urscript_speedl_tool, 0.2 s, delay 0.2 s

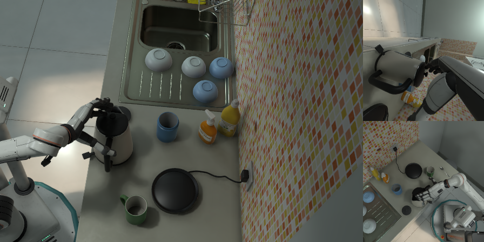R -113 1366 838, 82 56 13, -23 11 97, 136, tips 21 -26 169, 31 160 171, 5 159 172, -18 160 166, -40 157 139. Camera 1599, 9 83 55, 99 -10 0

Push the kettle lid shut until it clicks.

speedl(in_tool([0.050, 0.123, -0.025, 0.06, -0.64, -0.04]), a=5)
rq_move(0)
set_thumb([0.000, 0.000, 0.000])
set_index([-0.048, 0.002, -0.004])
set_middle([0.000, 0.000, 0.000])
set_ring([0.000, 0.000, 0.000])
set_little([0.000, 0.000, 0.000])
